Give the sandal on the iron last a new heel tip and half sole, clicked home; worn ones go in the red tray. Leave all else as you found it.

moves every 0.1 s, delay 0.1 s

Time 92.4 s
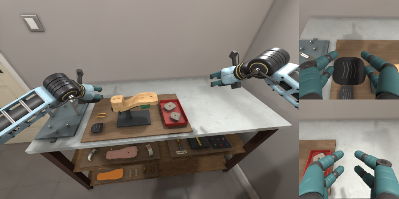C540 R582572371492569572599500511021t519481631i519519631m481519631r481481631e623562270 L435581362492568573599500511045t519531631i519469631m481460632r481540631e390569268

L554474488
L561486489
L564494490
L564499490
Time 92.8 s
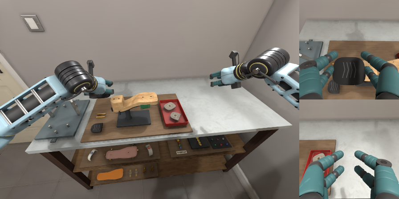C540 R582572371492569572599500511021t519481631i519519631m481519631r481481631e622562269 L452576359492568573599500511045t519531631i519469631m481460632r481540631e399567278

L564500491
L564501490
L565501490e545487526
L564501490e545480523
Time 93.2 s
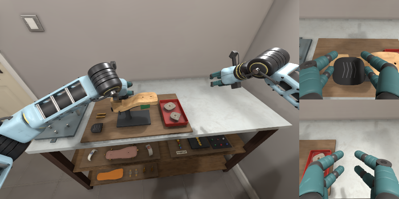C540 R582572370492569572599500511021t519481631i519519631m481519631r481481631e622562269 L477577356492568573599500511045t519531631i519469631m481460632r481540631e413565288

L561500491e542475519
L555501491
L546500492
L535500494e528486508
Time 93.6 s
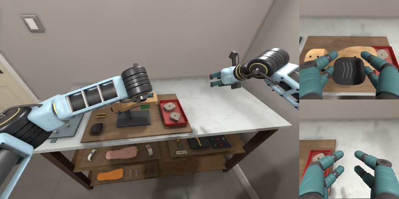C540 R582572370492569572599500511021t519481631i519519631m481519631r481481631e622562269 L493577354491568573599500511045t519531631i519469631m481460632r481540631e426559293

L524500496e519486504
hold
L504499498
hold
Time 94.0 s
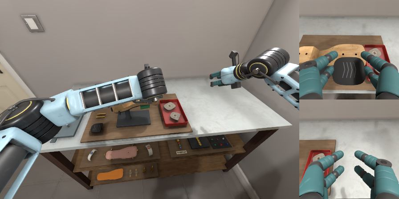C540 R581572370492569572599500511021t519481631i519519631m481519631r481481631e622562269 L499577353492568573599500511045t519531631i519469631m481460632r481540631e431555294

hold
hold
hold
hold
L499499498
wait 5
L498500507
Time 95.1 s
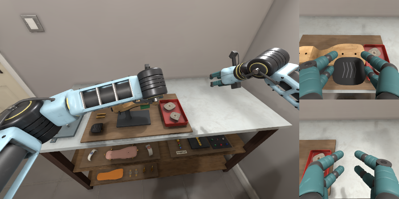C540 R582572370492569572599500511021t519481631i519519631m481519631r481481631e622562269 L499577353492568573599500511045t519531631i519469631m481460632r481540631e431555294

L497500515
L496501524
L496502528500500501500
L496504528
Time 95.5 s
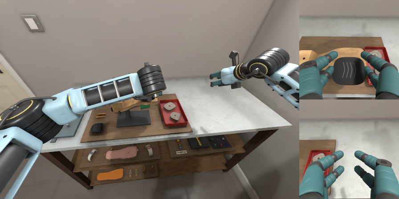C540 R582572370492569572599500511021t519481631i519519631m481519631r481481631e622562269 L499578360492569572599500511045t519531631i519469631m481460632r481540631e432555295

L497506523
L497509515
L498510507
L498509502
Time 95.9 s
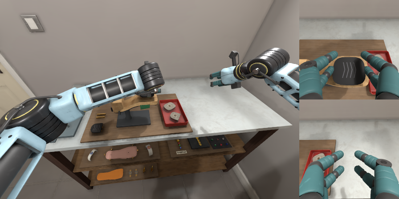C540 R582572370492569572599500511021t519481631i519519631m481519631r481481631e622562269 L498581366491569572599501511045t519531631i519469631m481459632r481540631e434556295

L499507499
L499506498
L499506498
hold
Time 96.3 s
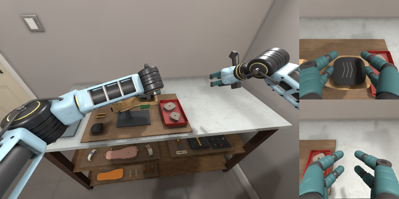C540 R582572370492569572599500511021t519481631i519519631m481519631r481481631e622562269 L498583366491568573599501511045t519531631i519469631m481459632r481541632e434557295

hold
Lr500451484
hold
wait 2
Lt500516500i500483500m500504501r500495501
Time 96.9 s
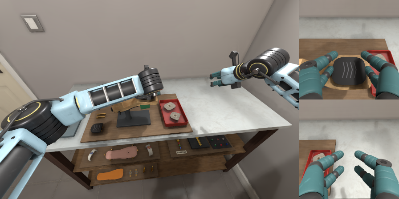C540 R582572370492569572599500511021t519481631i519519631m481519631r481481631e622562269 L498584366491568573599501511046t519532631i519469631m481459632r481542632e433557295

Lt500518500i500482500m500487499r500513499
Lm500485498r500515498
Lm500483497r500518497
Lm500497499r500504499
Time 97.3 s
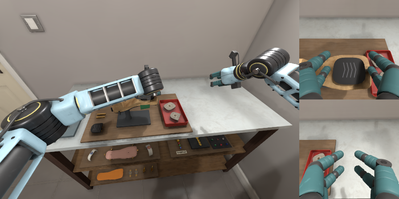C540 R582572370492569572599500511021t519481631i519519631m481519631r481481631e622562269 L498584366491568573599501511080t519549631i519452631m481444630r481557630e433557295

Lm500505501r500495501
Lm500508501r500492501
Lr500494501
hold
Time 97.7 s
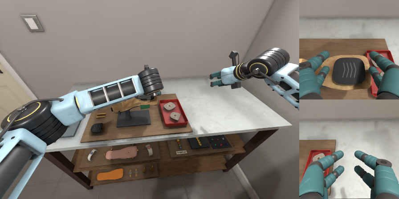C540 R582572370492569572599500511021t519481631i519519631m481519631r481481631e622562269 L498584366491568573599501511081t519549631i519452631m481451631r481549631e433557295

Lr500498500
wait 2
R490499497 L498490499t500498500i500503500m500503500r500498500
R479499496499500499500 L495480498t500493500i500511500m500511500r500490500
R466499494 L482475494t500497500i500505500m500505500r500495500
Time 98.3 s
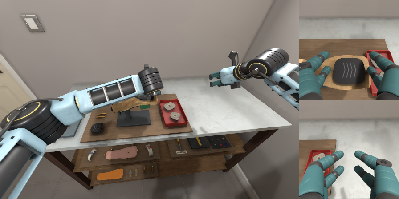C540 R578572370492570571599500511021t519481631i519519631m481519631r481481631e621562271 L497580366491568573599501511072t519545631i519457631m481456631r481544631e433556295

R456499493 L466477489499500500500t500501500i500497500m500498500r500501500
R446499492 L450484484i500494500
R440498491 L440491481498500499500r500504500
R437499491 L435497479
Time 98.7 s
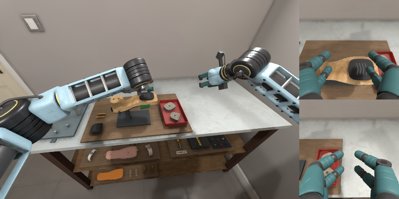C540 R561572368493570571599500511021t519481631i519519631m481519631r481481631e616566279 L482575361492569572599500511078t519547631i519453631m481453631r481547631e420554292

R436499491499500500500 L433499479
R436499491 L433500478498499500500
R435499490 L433500478
R435499490 L433501478497499500500
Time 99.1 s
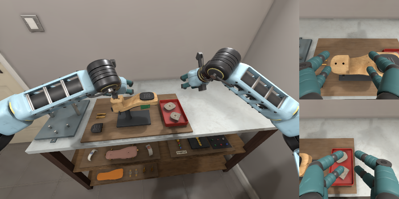C540 R543572365493571570599500511021t519481631i519519631m481519631r481481631e605568291 L463575355492570571599500511078t519547631i519453631m481452631r481547631e402556281

R435499490 L433502478
R436499490 L434508479498500500500
R436499491 L438517480498500500500
R438502493 L448532483498500500500
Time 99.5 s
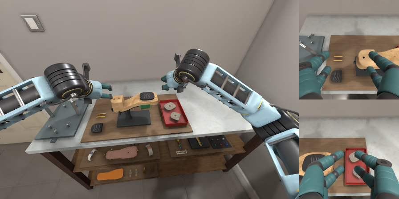C540 R521572362493571570599499511021t519481631i519519631m481519631r481481631e590568301 L442577349493571570599500511078t519547631i519453631m481452631r481547631e387558266

R442506497499499500500e456492518 L461547487
R451512504e464491513 L477558491
R460518510e470494509 L489563495
R471520513500500501500 L497561497
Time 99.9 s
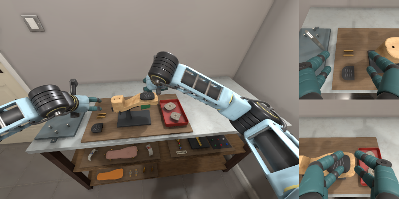C540 R503576364493572570599499511021t519481631i519519631m481519631r481481631e576565307 L431597346493572569599500511079t519547631i519453631m481452631r481547631e381563255

R480519512 L500556498
R489516508 L501545498
R496513503 L502534498
R500510501 L502520498
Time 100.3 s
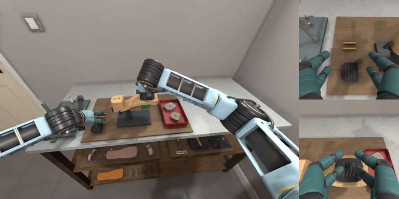C540 R498581366493571570599500511021t519481631i519519631m481519631r481481631e572566307 L431612346493572569599500511079t519547631i519453631m481452631r481547631e382568253

R501509500
R501509500
R501511500
hold
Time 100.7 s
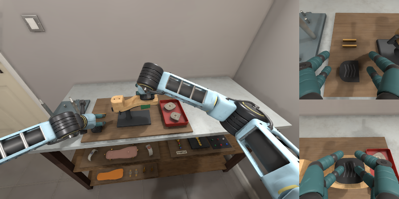C540 R498582367492571570599500511021t519481631i519519631m481519631r481481631e572567308 L431614346493572569599500511079t519547631i519453631m481452631r481547631e382569254

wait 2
R501510500r500499501
hold
Rm500499501
hold
Rr500498501
L502500502
Rm500499501
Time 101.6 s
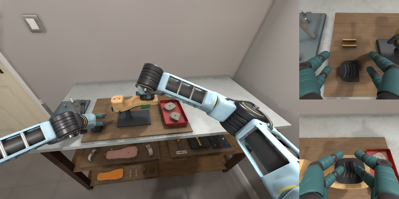C540 R498583367492570571599500511021t519481631i519519631m481519631r481481631e572567308 L431614346493572569599500511079t519547631i519453631m481452631r481547631e382569255

Rr500498502
hold
hold
R501508500m500499501 L500506500
R501506500 L500512500499500500500
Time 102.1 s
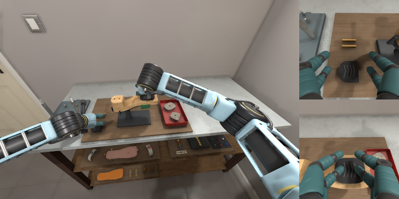C540 R498582367492571570599500511021t519481631i519519631m481519631r481482631e572567308 L432615346493572569599500511079t519547631i519453631m481452631r481547631e382569255

R501504500 L500517500
R501502500 L501518500
L501517499
L501514499
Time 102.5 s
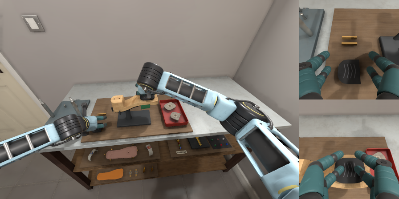C540 R498582367493571570599500511021t519481631i519519631m481519632r481481632e572567308 L432620346493573568599500511079t519547631i519453631m481452631r481547631e382571255

L501509499
R501502500r500497500
hold
hold
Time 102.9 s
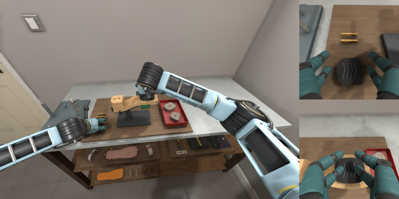C540 R498582367493571570599500511021t519481631i519519631m481518632r481480631e572567307 L432622346493573568599500511079t519547631i519453631m481452631r481547631e383572254

Rr500498500
Rm500501499
L500500500t500489500i500512500m500511500r500489500
Rr500499500 Lm500512500
R501501499 Lt500489500i500511500m500511500r500489500
Lt500488500i500511500m500512500r500489500
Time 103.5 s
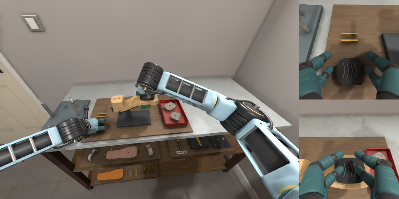C540 R498582367492571570599500511021t519481631i519519631m481519631r481481631e572567307 L432622346493573568599500511060t519538631i519462631m481461631r481539631e383572254

Lt500488500i500512500m500512500r500488500
Lt500496499i500507499m500506499r500494499
Rr500499501 Lt500489496i500520494m500522494r500478494
Lt500479491i500534485m500539484r500461484
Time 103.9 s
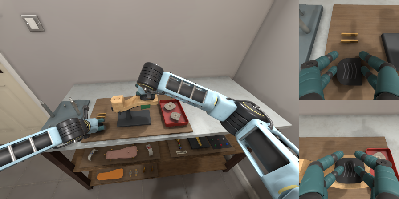C540 R498582367492571570599500511021t519481631i519519631m481519631r481480631e572567307 L432622346493573568599500511039t519527631i519473631m481467631r481533632e383572254

Lt500472487i500542476m500550474r500450474
Lt500482492i500527484m500547476r500453476
Lt500516507i500476510m500506500r500494500
Lm500507500r500493500
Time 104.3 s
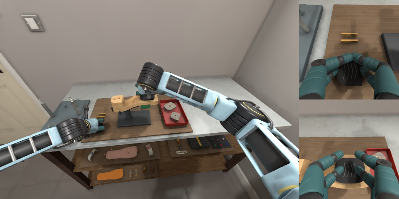C540 R498582366492571570599500511021t519481631i519519631m481519631r481481631e572567307 L432623346493573568599500511000t519511625i519498622m481469631r481531631e383572254

Li500476509m500509500r500491500
Rr500499500 Lm500512500r500488500
Li500495501m500513499r500487499
Li500499500m500515498r500485498
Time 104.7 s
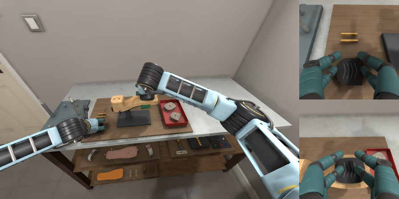C540 R498582367492571570599500511021t519481631i519519631m481519631r481481631e572567307 L432622346493573568599500511034t519525631i519475631m481468632r481532633e383572254

Lm500516497r500484497
Lm500517497r500483497
Lm500519496r500481496
Rr500500501 Lm500520495r500480495
L501495499m500521495r500479495
L500486499m500522494r500478494
L500473498m500523494r500477494
L501461497m500524493r500476493
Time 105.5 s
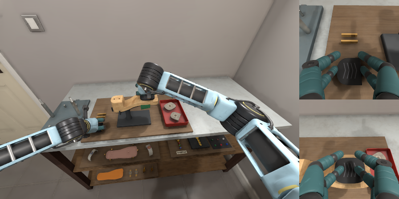C540 R498582366492571570599500511021t519481631i519519631m481519631r481481631e572567307 L431620346493573568599500511034t519525631i519475631m481468632r481532632e382571254

Rr500499500 L501450497m500526493r500475492
L501441496m500527492r500474492
L502435496m500528492r500473492
L504433496m500529491r500472491
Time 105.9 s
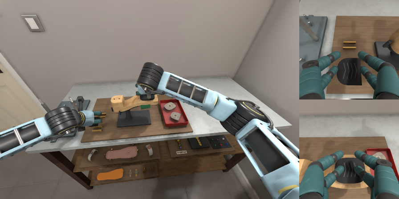C540 R498582366492571570599500511021t519481631i519519631m481519631r481481631e572567307 L431601345493572569599500511034t519525631i519475631m481468632r481531632e381565254

L511435498m500530490r500470490e505480515
L523440500m500531490r500469490
L538451504m500532489r500469489
L551467508m500533488r500468488
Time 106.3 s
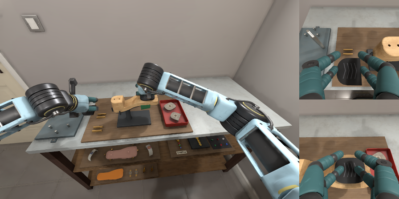C540 R498583367492571570599500511021t519481631i519519631m481519631r481481631e573567307 L436583345493573568599500511034t519525631i519475631m481469632r481531632e384560261

L557482510m500534487r500467488
L557493510501501500500m500535487r500466487
L550498509m500535486r500465487
L540500507m500536486r500464487
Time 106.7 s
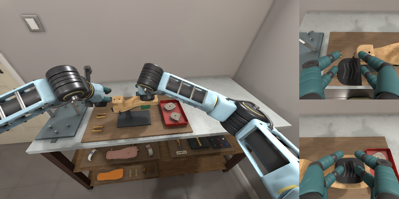C540 R498583366492571570599500511021t519481631i519519631m481519631r481481631e572567307 L455578348493573568599500510034t519525631i519475631m481469632r481531632e395559275

L527500504m500537485r500463486
L515500501m500538484r500462485
L506500500m500539484r500461485
Lm500540483r500460483
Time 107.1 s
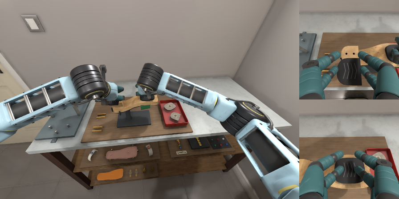C540 R498583366492571570599500511021t519481631i519519631m481519631r481480631e572567307 L462578350493572569599500510034t519525631i519475631m481469632r481531632e400559280

Lr500459483
Rr500501500 Lm500541482r500458482
hold
Lm500542482r500457482
Lr500457481
L500499498m500543481
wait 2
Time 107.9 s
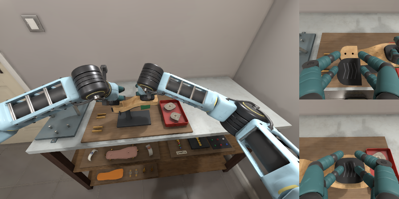C540 R498583366492571570599500511021t519481631i519519631m481519631r481481631e572567307 L462578349493572569600500510034t519525631i519475631m481469632r481531632e400559280

hold
L500501507
L499502515
L498502524500499501500
L497503529
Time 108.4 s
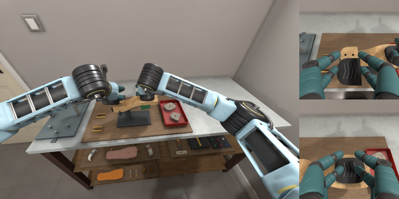C540 R498583366492571570599500511021t519481631i519519631m481519631r481481631e572567307 L461578354493572569599500510034t519525631i519475631m481469632r481531632e401559281

L497505528500499500500
L498507524
Rr500501500 L499509515
L499510507
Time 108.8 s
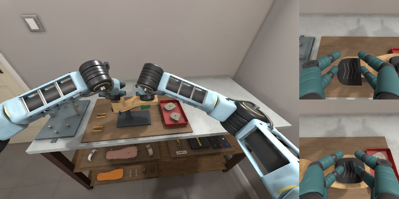C540 R498583366492571570599500511021t519481631i519519631m481519631r481481631e572567307 L460580361492573568599500511034t519525631i519475631m481469632r481531632e404559283

L500509502
L500508500
Rm500500501 L501506499
L501506499
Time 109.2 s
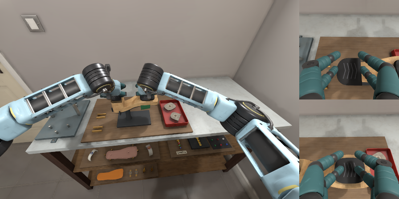C540 R498583366492571570599500511021t519481631i519519631m481519631r481481631e572567307 L460583363492573568599500511034t519525631i519475631m481469632r481531632e403561282

hold
hold
hold
Lt500510500i500491500m500523494r500476494
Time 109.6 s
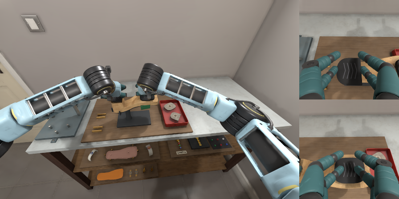C540 R498583366492571570599500511021t519481631i519519631m481519631r481481631e572567307 L460584363492572569599500511034t519525631i519475631m481468632r481532632e403561282

Lt500513501i500486501m500488500r500512500
Lt500511500m500483499r500517499
Rm500501500 Lm500482499r500518499
Li500497500m500493499r500507499
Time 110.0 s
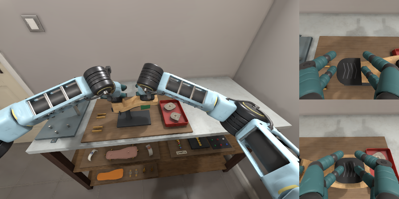C540 R498583366492571570599500511021t519481631i519519631m481519631r481481631e572567307 L460585363492572569599500511059t519538631i519463632m481455632r481545632e403561282

Lm500504500r500496500
Rr500501500 Lm500508500r500492500
Lm500507500r500493500
hold
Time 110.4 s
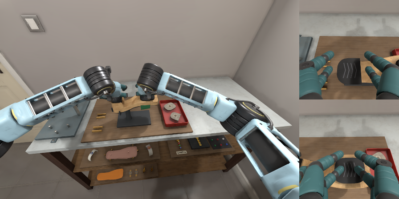C540 R498583366492571570599500511021t519481631i519519631m481519631r481481631e572567307 L460585363492572568599500511061t519538631i519462631m481459632r481541631e403561282

hold
hold
R499493500 L500490498m500501500
R495485499500499500500 L497481496
R482480497501496500500 L489474488501502500500
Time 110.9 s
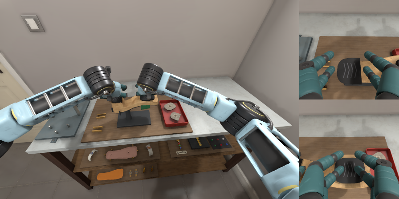C540 R497581366492571570599500511021t519481631i519519631m481519631r481482631e571566307 L460582362492573568599500511061t519538631i519462631m481461631r481539631e403560282

R468482495501492500500r500499500 L479472478501503500500
R454488493500489500500 L468477466502505500500
R445493493500487500500 L460483459502507500500
R440497492500486500500 L456488454502508501500
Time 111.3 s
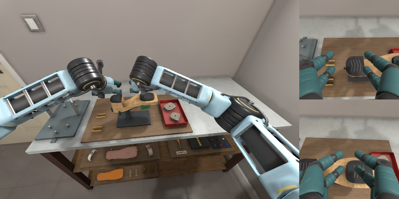C540 R487577365486571569598500520021t519481631i519519631m481519631r481481631e562563308 L453575355495571570600499507061t519538631i519462631m481461631r481539631e393558273

R439499492501485500500e459499498 L454490453502508501500
R443500492501486501500e460498497 L454490452502507501500
R451503493501487501500e466499496 L456491453502507500500e465492426
R465508494500491501500e476501496 L460491456502507500500
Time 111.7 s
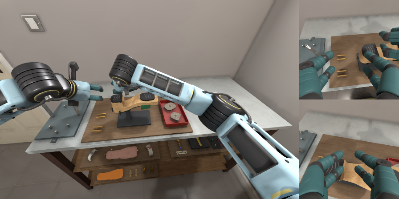C540 R465576363475572565593499536021t519481631i519519631m481519631r481481631e550561308 L436570338502569573600500497061t519538631i519462631m481461631r481539631e380557252

R480513495500494501500e488506497 L464492461502506500500
R491515497 L472493468501505500500
R498514499 L479495476500504500500
R500511500 L488497485500503500500
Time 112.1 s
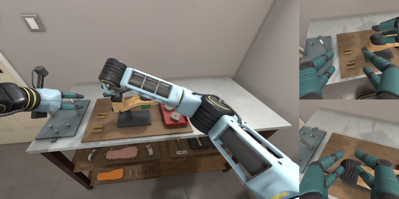C540 R460581362472572564591500541021t519481631i519519631m481519631r481481631e547563307 L427569328506567574600500492061t519538631i519461631m481461631r481539631e375554231

R501510500
R501509500 L498499497
R501511500m500499500
R501512500
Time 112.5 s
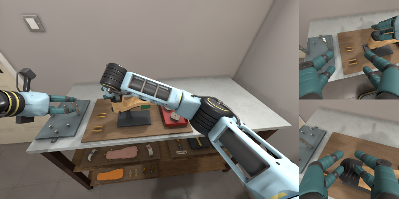C540 R459583363471571564591500541021t519481631i519519631m481520631r481481631e547564308 L424568326508567574599500490061t519538631i519461631m481461631r481539631e375553228

R501511500
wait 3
Rr500500501
L501500501
L501500502
hold
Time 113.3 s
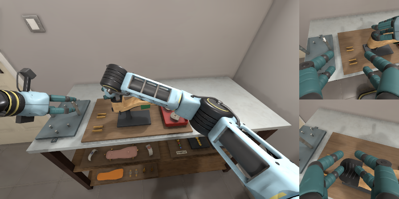C540 R459583363471571565591500541021t519481631i519519631m481520631r481481631e547564308 L424568326508567574599500490061t519538631i519461631m481461631r481539631e375553229

Rm500498501
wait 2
R501501500r500500501
R503492499
R511481493500501500500
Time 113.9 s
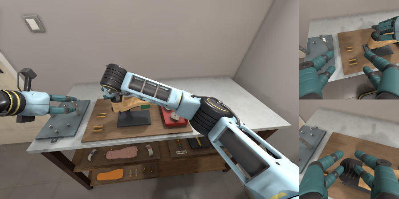C540 R459583363471571564591500541021t519481631i519519631m481519631r481481631e547563308 L424568326508567574599500490061t519538631i519461631m481461631r481539631e375554228

R521471485
R534471474502502501500m500500499
R545478467502503501500m500501499r500500499
R551486464502504500500
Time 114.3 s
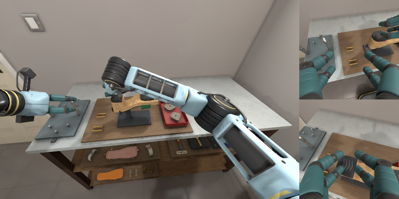C540 R467575357472570565592500540021t519481631i519519631m481518631r481481632e556562309 L424568326508567574599500490061t519538631i519461631m481461631r481539631e375553228

R553489463501505500500m500501500e542509499
R554490463501505500500e541507497
R553490463501505500500e542500495
R549491465e542491494
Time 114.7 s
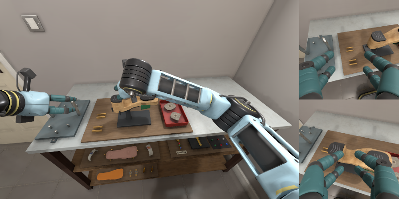C540 R483571345474568568593500536021t519481631i519519631m481519631r481481631e570564308 L424568326508567574599500490061t519538631i519461631m481461631r481539631e375553227

R544492469501504499500e537491494
R536494475e529493494
R527496481500503499500e522493495
R517497488e514490496
